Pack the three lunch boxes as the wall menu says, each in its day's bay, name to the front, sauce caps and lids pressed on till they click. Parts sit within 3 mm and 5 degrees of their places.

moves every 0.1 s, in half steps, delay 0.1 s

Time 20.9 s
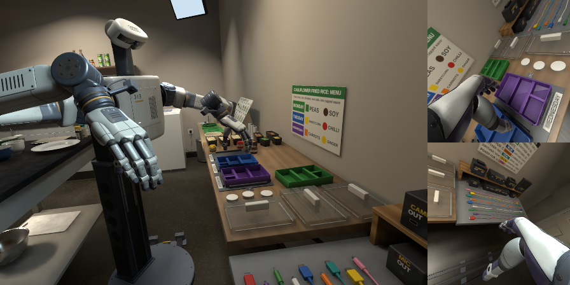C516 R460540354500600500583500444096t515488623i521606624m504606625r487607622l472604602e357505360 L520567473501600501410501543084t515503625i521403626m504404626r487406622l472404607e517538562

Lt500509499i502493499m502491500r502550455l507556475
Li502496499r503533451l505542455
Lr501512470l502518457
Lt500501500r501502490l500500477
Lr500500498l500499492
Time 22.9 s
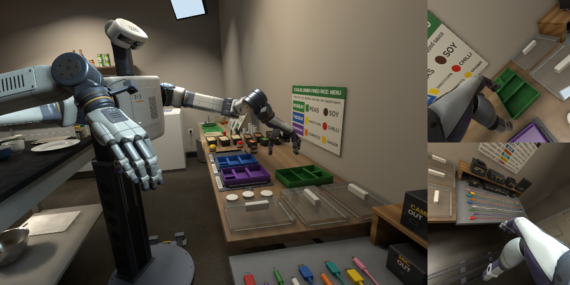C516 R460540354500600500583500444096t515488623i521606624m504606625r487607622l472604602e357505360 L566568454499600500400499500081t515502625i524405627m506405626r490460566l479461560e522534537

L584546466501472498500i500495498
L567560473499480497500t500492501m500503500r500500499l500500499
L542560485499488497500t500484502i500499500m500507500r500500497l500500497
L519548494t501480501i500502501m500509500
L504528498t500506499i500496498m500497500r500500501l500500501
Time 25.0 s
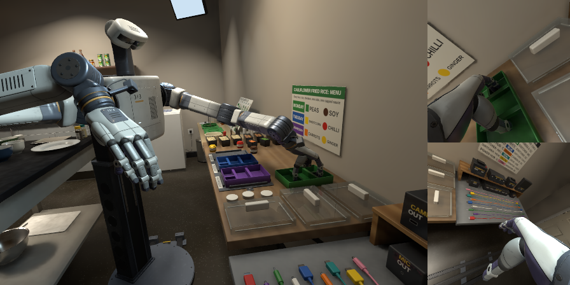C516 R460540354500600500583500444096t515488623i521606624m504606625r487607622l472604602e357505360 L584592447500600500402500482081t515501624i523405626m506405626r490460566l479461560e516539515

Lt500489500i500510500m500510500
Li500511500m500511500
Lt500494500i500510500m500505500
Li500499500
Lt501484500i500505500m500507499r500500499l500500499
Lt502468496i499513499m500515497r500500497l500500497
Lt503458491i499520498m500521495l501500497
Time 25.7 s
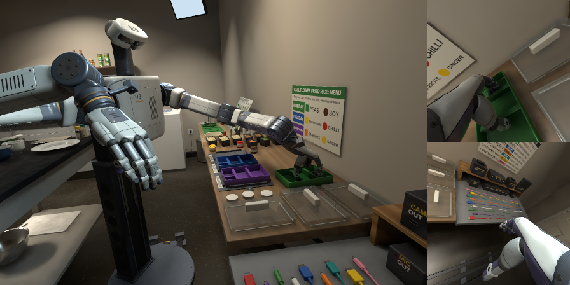C516 R460540354500600500583500444096t515488623i521606624m504606625r487607622l472604602e357505360 L584592447500600500402500482066t515494624i524413626m506412626r490460566l479461560e516539515

Lt502462493i499519499m500519496r500500497
L500494500t502466493r500500497l501499498
L500480500t501471495i499515499m499516497l500500498
L494462508500504500500t501476497i499512499m499513498r500500497l500500498
L481444524500514500500t501481498i499510499m499511498r500500497l500500498
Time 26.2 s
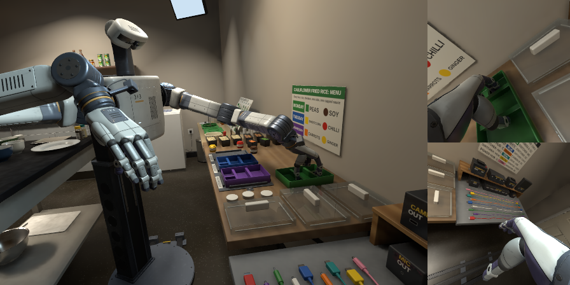C516 R460540354500600500583500444096t515488623i521606624m504606625r487607622l472604602e357505360 L584590447500600500402500482063t515491625i524413626m507413625r490460562l479460555e517538515

L467440545500530500500t501485499i499508500m500509499l500499498
L452452566499552502500t500488499i499506500m500507499r500499497l500499498e515498640
L441470578499568502500t500489499i500506500l500499498e505496659
L441484578500578500500t500486499i500507500m500508499
L442492574500584500500t500481499i500509500m500510499r500499499l500499499
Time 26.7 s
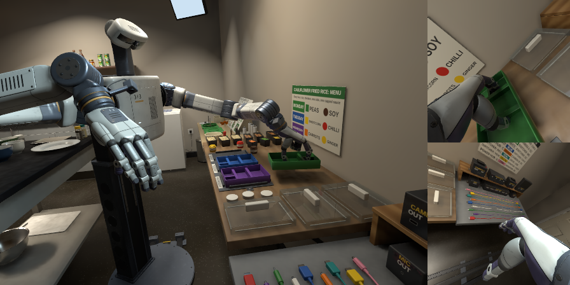C516 R460540354501600500583500445096t515488623i521606624m504606625r487607622l472604602e357505360 L575578460500600500401500516064t515493624i523413625m506413625r490459558l478459552e521537543

L442498569501584503500l500499499
L445498569499584502500i499509500r499499499
L445500569499584502500t501480499m500511499r499499499
L447500570499584502500t501479498i499510500m500511498
L447500570499584502500t501478498i499511500m500512498r500499499
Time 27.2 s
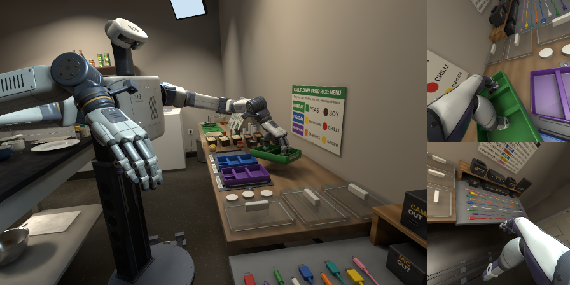C516 R460540354501600500583500445096t515488623i521606624m504606625r487607622l472604602e357505360 L560577479500600500439500580064t515492624i524414625m506413625r490458556l478458551e514534574

L447500570499584502500t501477498
L447500570499584502500
L447500570499584502500
L447500570499586502500t502476497
L445500569499586502500e487492518
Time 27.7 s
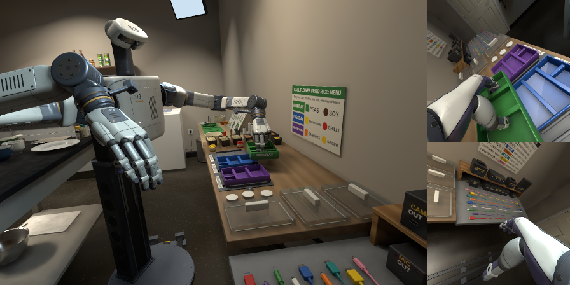C516 R460540354501600500583500444096t515488623i521606624m504606625r487607622l472604602e357505360 L544577499500600500519500598064t515492625i523414626m507414625r490457556l478458551e505531590

L445500569499584502500e495488511
L447500570502584501500
L447500570502584501500
L444502571502582501500t501478497
L440506576502580501500
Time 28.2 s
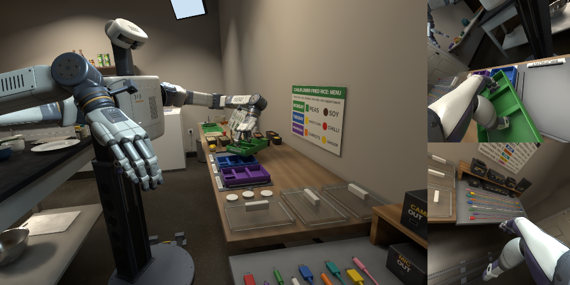C516 R460540354500600500583500444096t515488623i521606624m504606625r487607622l472604602e357505360 L532577516501600500577500564063t516492624i523413626m507413625r490457556l478458551e503530592

L438514579501572503500
L438526579501554503500t501480498i500510499m499511498
L449534567502534501500t500481499i500509500m499510499
L469538542502516501500t500483499i500508500m500509499
L485532519t500484499
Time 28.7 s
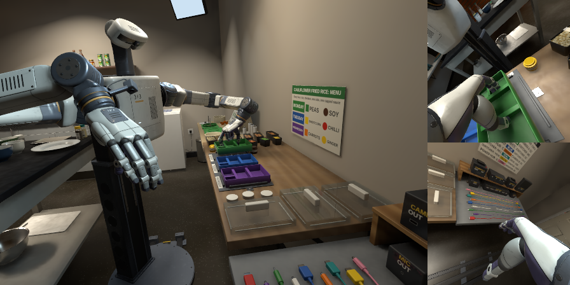C516 R460540354501600500583500445096t515488623i521606624m504606625r487607622l472604602e357505360 L517582536501600500599499514064t516492624i524414625m506414625r490457556l478458551e496527601

Lt500483499
L499504502t501480499i499509500m499510499
L500500500t501480498
Lt501479498i499510499m499511498
L500504500498502499500t501477498i499511500m500512498
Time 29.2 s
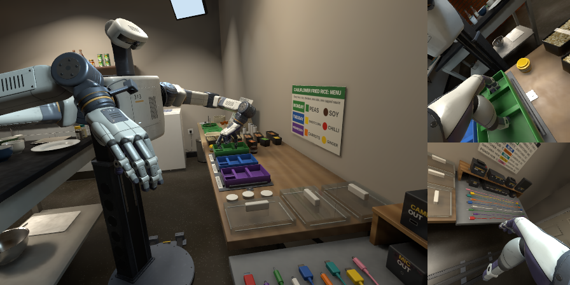C516 R460540354500600500583500444096t515488623i521606624m504606625r487607622l472604602e357505360 L515586538500600500599500512064t515492624i524413626m506413626r490457556l478458551e495527602

L502512501497502501500
L502518501497500501500t501478498
L501520498497500501500
L500518500
L500512500t501477497m500512498
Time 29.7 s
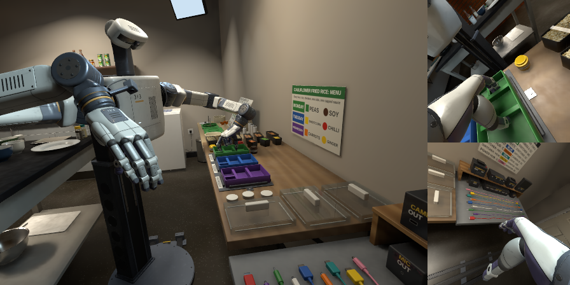C516 R460540354500600500583500444096t515488623i521606624m504606625r487607622l472604602e357505360 L515589538500600498599500511064t515492624i523414626m506414626r490457556l478458551e495528602

L500506500
hold
L500502500
hold
Lt501479498m500511498
Lt500489500i500506500m500506500
L500500500t500499500i500501500m500501500
Lt500502500i500498500m500498500
Lt500503500i500496500m500496500
L500494500t500509500i500490500m500491500r500501502l500501501
L500482500t500509500r500501504l501502503
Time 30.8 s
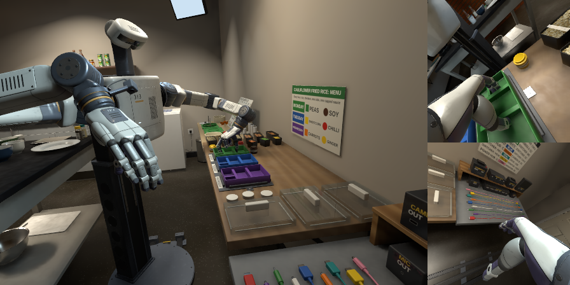C516 R460540354500600500583500444096t515488623i521606624m504606625r487607622l472604602e357505360 L515591538500600498599500511068t515495624i524411626m506411626r490457556l478458551e495529602

L503466499500498500500t500506500i500496500m500495500r500502507l501502506
L504450498500494500500t500501500l500501504
L516436494500486500500m500501500e502476504
L536428486500470500500t500499500r500500502l500500502
L560430476500458500500r500500502
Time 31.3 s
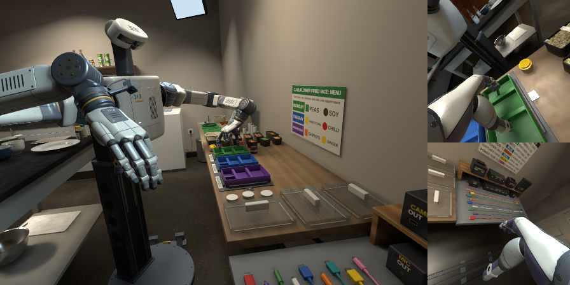C516 R460540354500600500583500444096t515488623i521606624m504606625r487607622l472604602e357505360 L518579537500600498598500519083t515502624i524404626m506404626r490460563l478460556e495524602

L578448469499454502500r500500502
L590466465500456500500r500500502l500500502
L590478465500460500500
L578484469500470500500
L556494475r500500501l501501501
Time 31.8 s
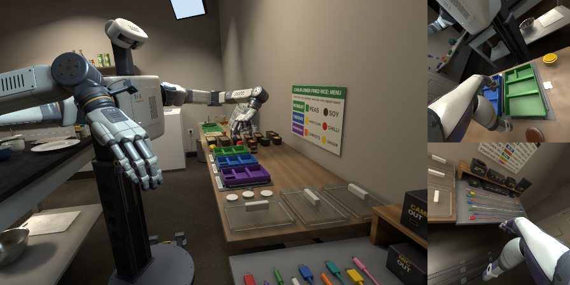C516 R460540354500600500583500444096t515488623i521606624m504606625r487607622l472604602e357505360 L537568529500600498585501552082t515502624i524404626m506405626r490460565l478460559e502526595

L532502486499496497500
L513502495
L504500501
hold
hold
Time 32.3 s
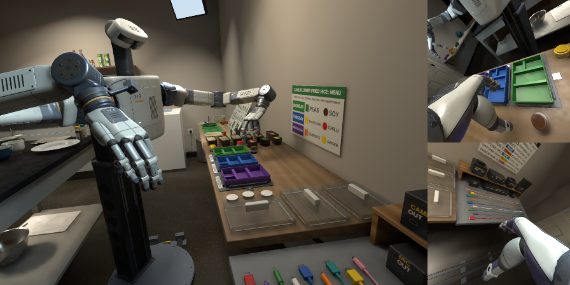C516 R460540354500600500583500445096t515488623i521606624m504606625r487607622l472604602e357505360 L545567526501600497581501558082t515502624i524404626m506405626r490460566l479461560e506527590

B499503502
B494512509
B485524519
B478537528
B475547534
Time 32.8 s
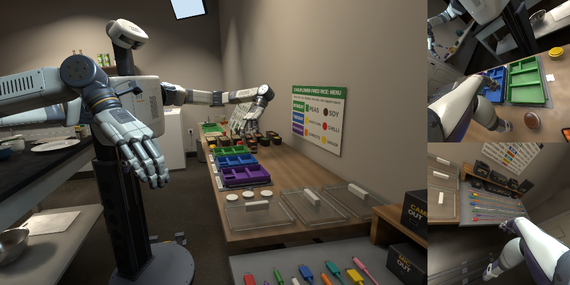C516 R463541360500600501585500447096t515488623i521606624m504606625r487607622l472604602e360505364 L544567534501600498580500560082t515502624i524404626m506405626r490460566l479461560e503527598

B474552537
B476550536
B480544531
B486534524
B492520515
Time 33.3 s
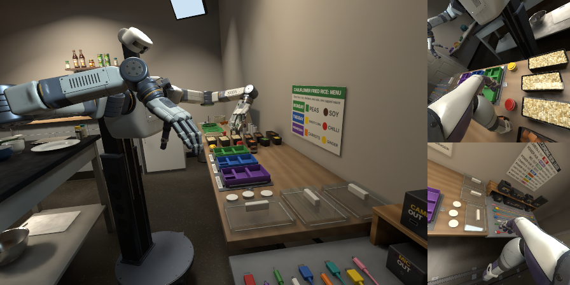C516 R478540403500600500591500459096t515488623i521606624m504606625r487607622l472604602e376505392 L534567586502600497571501570082t515502624i524404626m506405626r490460566l479461560e484527644

L502500494502500501500
L501498491
hold
hold
hold
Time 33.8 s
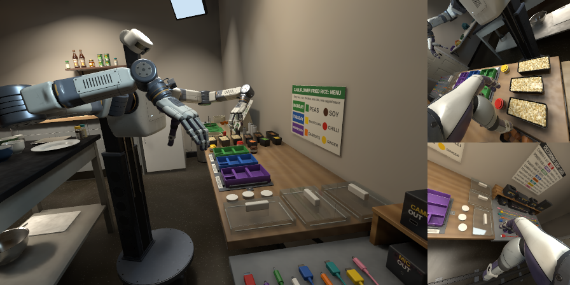C516 R480541405500600500592500460096t515488623i521606624m504606625r487607622l472604602e377505393 L533567589501600498570501572082t515502624i524404626m506405626r490460566l479461560e483527646

hold
hold
hold
L499500497
hold
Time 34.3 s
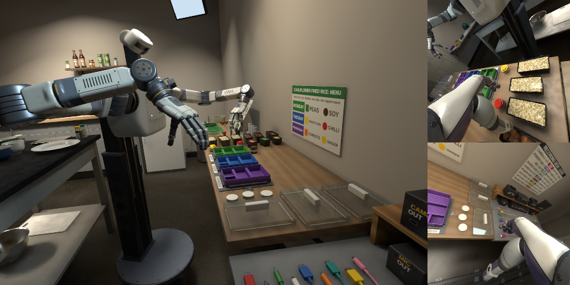C516 R480540406500600500592500460096t515488623i521606624m504606625r487607622l472604602e377505394 L533567590501600498570501572082t515502624i524404626m506405626r490460566l479461560e483527646

hold
Lt500503500i500496498m500498499
Lt500513497i499485494m500490497r500500509l500501503
Lt500524491i498475488m499478491r498483537l500497523
Lt499528486i498476487m498475489r495444547l495468544
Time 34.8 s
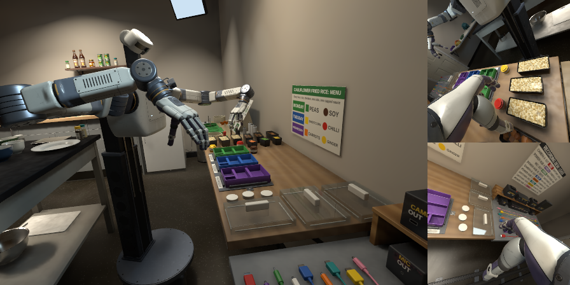C516 R480540407500600500592500460096t515488623i521606624m504606625r487607622l472604602e377505394 L532567590501600498570501572090t515506624i523400624m506402625r490460568l479461560e483527646

Lt500522485i498479487m498477488r495413528l490427531
Lm498486491r500427504l490421504
Lm499491493r502465492l495443481
Lt500502497r502487493l500478483
Lt500498502i500506504m500503503r500501502l502499499
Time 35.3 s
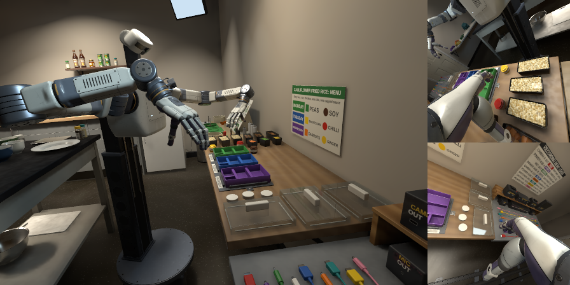C516 R480540407500600500592500460096t515488623i521606624m504606625r487607622l472604602e377505394 L532567590501600498570501572096t515536607i521370608m504372610r487375608l469383592e483527646

L506500499t500490509i500514511m500511510r500509508l503508508
L513500499t500489509l502507508
L522500496500498500500t500488508i500513509m500512509r500512508l501508507
L529500493498496499500t500492504i500514508m500513508r500511507l500510508
L537500492498492496500t500495503i500513507m500513507r500511506l500511508
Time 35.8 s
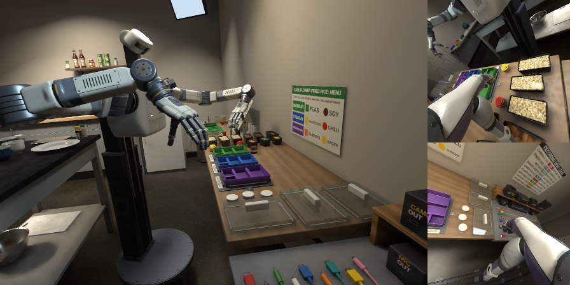C516 R480540407500600500592500460096t515488623i521606624m504606625r487607622l472604602e377505394 L536567590501600498569501572096t515524616i521386619m504383620r487385616l472387596e486528644

L546500490498486496500t500497502i500513505m500513504r500511504l500510507
L553500490496478495500t500496503i500513502m500513502r500511502l501510506
L556500490494474491500t500493504i500511500m500512500r500513501
L556500490495470489500t500492504m500512500r500512500l501508504
L555500487495468489500t500487504i500501499m500505500r500504500l500504502
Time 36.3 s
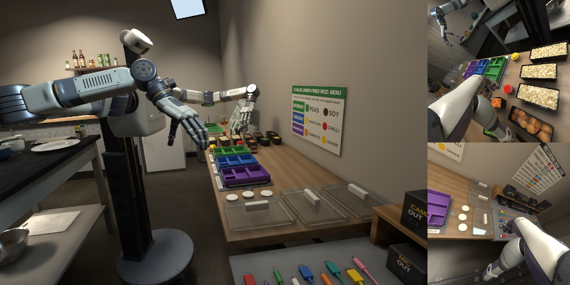C516 R480540407500600500592500460096t515488623i521606624m504606625r487607622l472604602e377505394 L548567587506600495558501582096t515517621i521406626m504402625r488401622l472401605e489529640

L557500488495468489500t500487502i500502500m500505500r500504500l500504502
L557500488495468489500t500490501m500502500r500502500l500503501
L557500488496468488500t500495501m500501500e507498493
L557500488498470489500t500486502i500509501m500505500e506496492
L555502487498470489500t500496500i500501500m500501500e507500490
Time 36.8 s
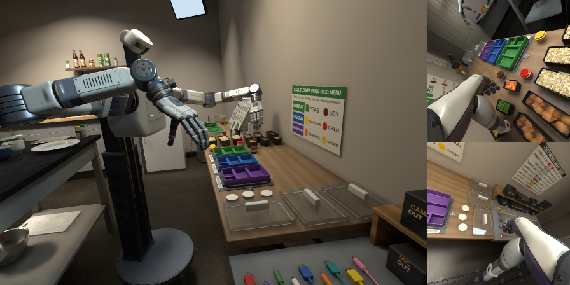C516 R480540407500600500592500460096t515488623i521606624m504606625r487607622l472604602e377505394 L563567584516598494531500595077t515502625i521409625m504410625r488409622l472408608e492529637

L555502487498468489500t500500499e507502490
L555506487499468487500t500504498m500498500e507504490
L557510488499468487500t500499500i500501500m500501500e509504487
L555516487501470488500t501485500i500508500m500504500
L552520488501472488500t500499500i500499500m500499500
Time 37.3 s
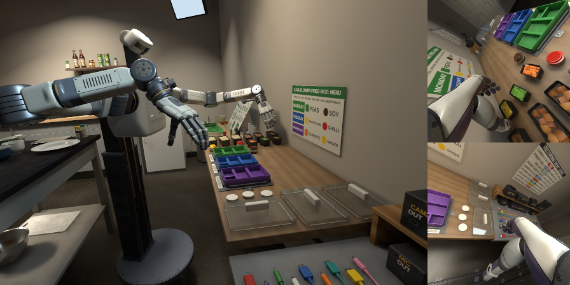C516 R480540407500600500592500460096t515488623i521606624m504606625r487607622l472604602e377505394 L580569580528596500500500600070t515497625i521412626m504411625r488409622l472408608e495530632

L545526487501476491500
L538532490500482493500
L528534495502490494500
L518534495502494497500t500501500
L508528498
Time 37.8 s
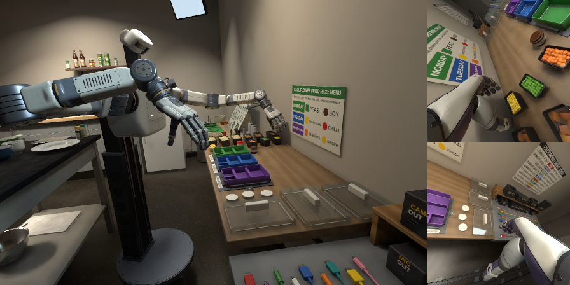C516 R480540407500600500592500460096t515488623i521606624m504606625r487607622l472604602e377505394 L590575578533594505484500599071t515496624i521410625m504410625r488409622l472408608e497532627

L503520499
L500510500
hold
L500500500
hold
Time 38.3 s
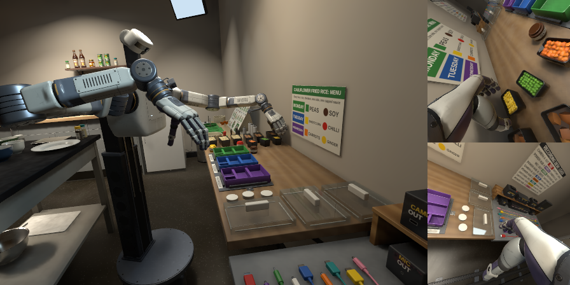C516 R480540407500600500592500460096t515488623i521606624m504606625r487607622l472604602e377505394 L591580578534594506483499599071t515496624i521410625m504410625r488409622l472408608e497534626

hold
L499508497
L499520494497500501500
L498530496
L498530499
L501524498
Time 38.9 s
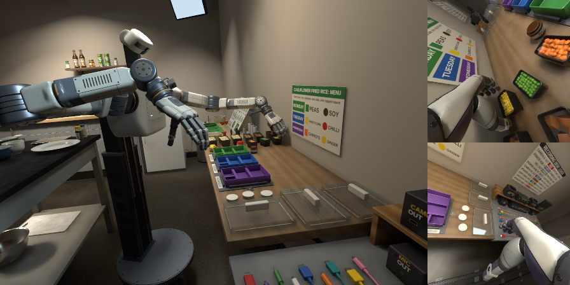C516 R480540407500600500592500460096t515488623i521606624m504606625r487607622l472604602e377505394 L591584577533594505483501599071t515496624i521410625m504410625r488409622l472408608e497536625

L501514498
hold
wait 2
Lt500495500i500504500m500505500r500505500l500508501
hold
Li500504500m500505500r500505500l500507501
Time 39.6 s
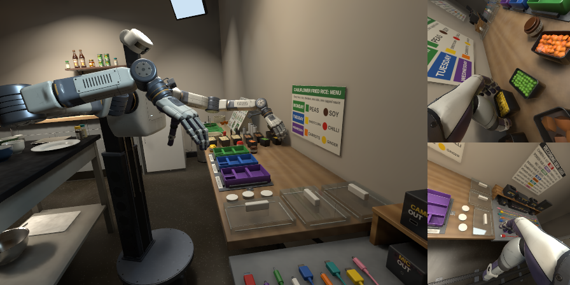C516 R480540407500600500592500460096t515488623i521606624m504606625r487607622l472604602e377505394 L591587577533594505483501599070t515496624i521411625m504411625r488410622l472410608e497537625

Lt500496500i500505500m500505500r500505500l500505500
Lt500496500m500505500r500505500l500505500
Lt500496500i500505500m500505500r500505500l500505500
Lt500501500i500505500m500501500r500505500l500505500
Lm500499500r500505500l500505500
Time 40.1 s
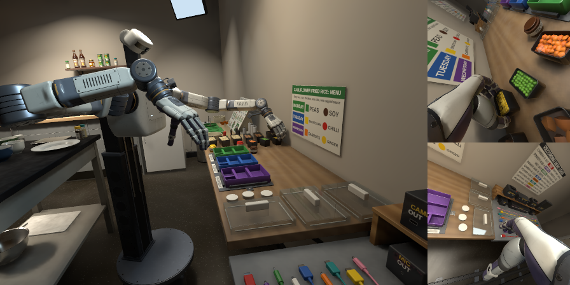C516 R480540407500600500592500460096t515488623i521606624m504606625r487607622l472604602e377505394 L591587577533594505483501599058t515490624i521418625m504418625r488419622l472421609e497537625

Lt500495500i500501500m500501500l500499500
Lt501488499i500502499m500503499
Lt501482498i500505499m500505499
Li500507499
L498496499i500510499m500507499r500502500l500502500
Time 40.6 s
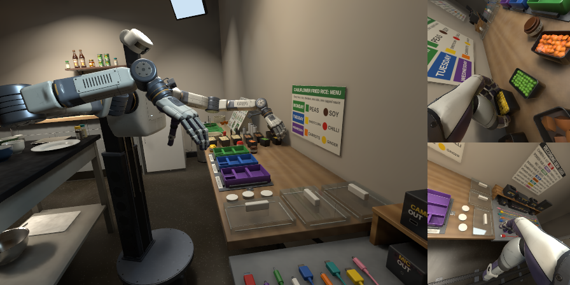C516 R480540407500600500592500460096t515488623i521606624m504606625r487607622l472604602e377505394 L591587577533594505483501599055t516488624i521418625m504418625r488424622l472421609e497537625

L498482499t500486499
L495464497
L483444486e497474522
L466438469
L443448449500502500500
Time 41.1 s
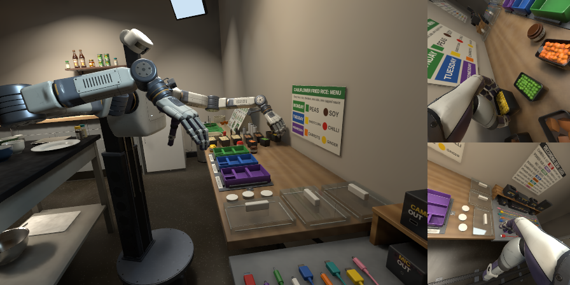C516 R480540407500600500592500460096t515488623i521606624m504606625r487607622l472604602e377505394 L589580575533594505483501599055t515489624i521419625m504418625r488425622l472423609e497535627

L426466434
L419482427500502500500
L417492426500502500500
L417498426
L416500425499502502500e497500505
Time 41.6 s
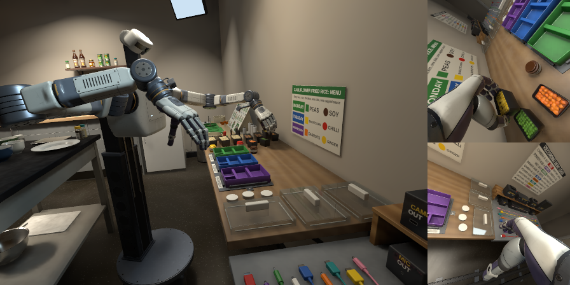C516 R480540407500600500592500460096t515488623i521606624m504606625r487607622l472604602e377505394 L570572559534594505484500599055t515489624i521419625m504418625r488425622l472423609e492533634

L416500425e501500498
L417498426500504500500
L417500426
L417500426
L417500423499502502500
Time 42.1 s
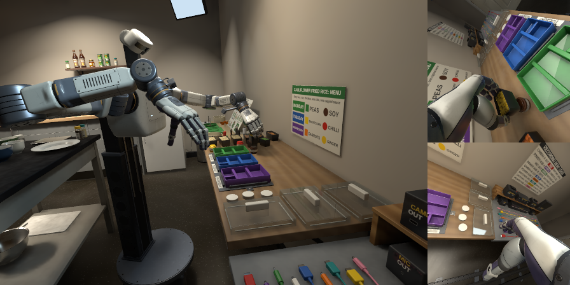C516 R480540407500600500592500460096t515488623i521606624m504606625r487607622l472604602e377505394 L548572540534594505486500599055t515489624i521419625m504418625r488425622l472423609e493534633

L419500427
L417498426500504500500
L416498425
L417502426
L419504427500502500500e524520434
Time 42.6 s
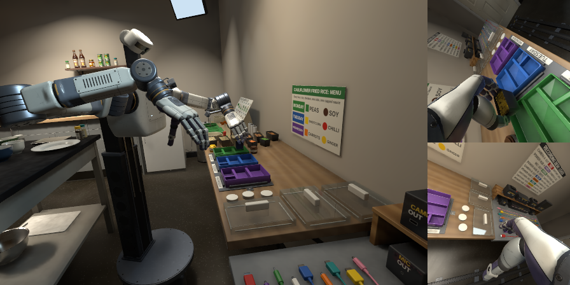C516 R480540407500600500592500460096t515488623i521606624m504606625r487607622l472604602e377505394 L526571520535594504488500599055t515489624i521419625m504418625r488425622l472423609e498539623

L422506429e523518428
L431510438
L450514456
L471514475
L487510491
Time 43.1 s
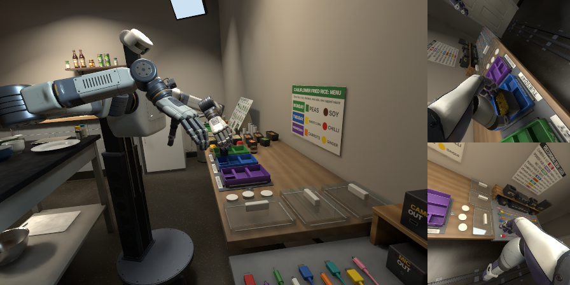C516 R480540406500600500592500460096t515488623i521606624m504606625r487607622l472604602e378505394 L507574504535594504489500599055t515489624i521419625m504418625r488425622l472423609e502545606

hold
L500500500
hold
L501506498
L502520497
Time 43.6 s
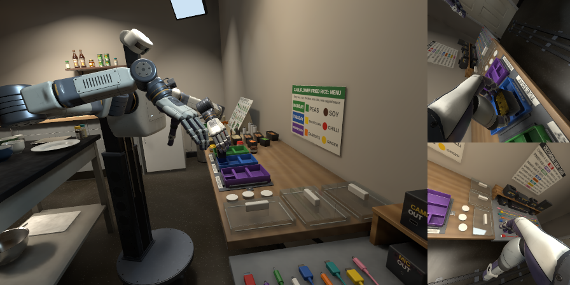C516 R480540407500600500592500460096t515488623i521606624m504606625r487607622l472604602e377505394 L505575502535594503489500599055t515489624i521419625m504418625r488425622l472423609e502546604

L502534497500502500500
L501540498
L500536500
L500526500
L500514500
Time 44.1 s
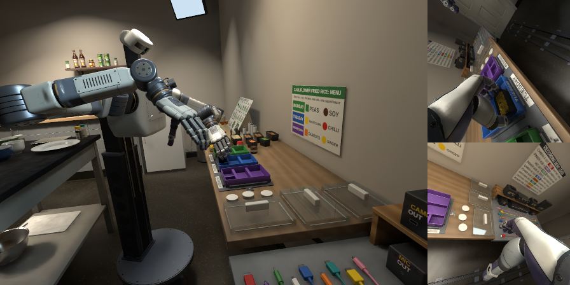C516 R480540407500600500592500460096t515488623i521606624m504606625r487607622l472604602e377505394 L505584502534594503490500599055t515489624i521419625m504418625r488425622l472423609e500550605

hold
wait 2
Lt500491499i500505500m500504499
Lt500498500i500501500m500501500
L500498500t500502500i500498500m500498500r500498500l500498500
L500496500t500504500i500496500m500496500r500496500l500496500
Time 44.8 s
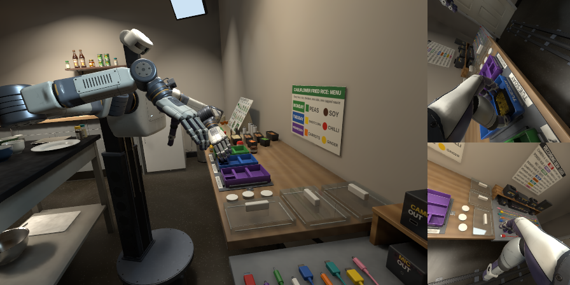C516 R480540407500600500592500460096t515488623i521606624m504606625r487607622l472604602e377505394 L505585502535594503490500599056t515489624i521419625m504418625r488425622l472423609e499551605

L500486500t500507500i500492500m500492500r500488500l500490500
L502476501t500507500i500493500m500492500r500486500l500487499
L513468514t500504500m500496500
L529468532500498500500
L548476553502496501500
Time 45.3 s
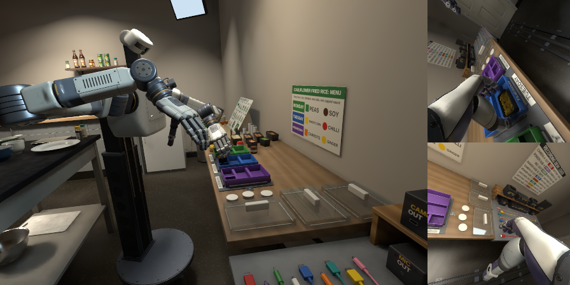C516 R480540406500600500592500460096t515488623i521606624m504606625r487607622l472604602e377505394 L506580503535594503490500599072t515497624i521410625m504410625r488411622l472409609e500548606

L563486568501494503500t500499500
L570492578499490504500
L572496579498488506500
L572500579498486506500e476470563
L575500578498486506500
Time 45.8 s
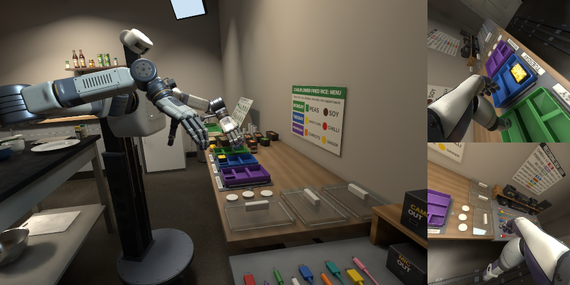C516 R480540407500600500592500460096t515488623i521606624m504606625r487607622l472604602e377505394 L522576520532595505483500599071t515496624i521410625m504410625r488410622l472408608e497542622

L573500577499486504500
L572500579499486504500
L572500579498488506500
L570500578498488506500
L571500576498486506500
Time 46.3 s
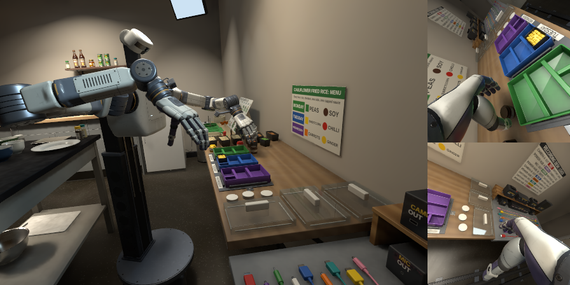C516 R480540407500600500592500460096t515488623i521606624m504606625r487607622l472604602e377505394 L542577541526596508471500596071t515496624i521410625m504410625r488410622l472408608e491535635

L572500579499486504500
L572502579499488504500
L572502579499488504500
L568506574499490504500
L561510566499494502500
